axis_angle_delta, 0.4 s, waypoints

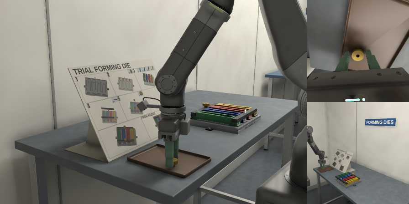R 407 126 25, 0 0 -100, 40 -92 0, 42. Base. Camera -97 771 358, 65 -73 -21, -75 -66 0

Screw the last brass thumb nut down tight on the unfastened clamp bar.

position: 0.0 0.0 0.1; rotation: -0.65 0.76 -0.04 0.1; gripper: 1.9
base: 0.0 0.0 0.0
